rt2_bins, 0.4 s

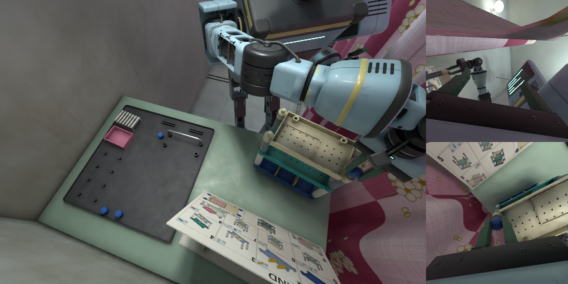R 597 -28 270, 7 -13 -99, -86 -50 0, 23. L 253 223 224, 55 -24 80, -81 9 58, 110. Base. Camera 682 -383 741, -45 6 -89, 20 98 -3

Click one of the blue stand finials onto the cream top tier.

0 128 128 110 128 128 128 255 128 128 128 128 128 128 0 128 128 128
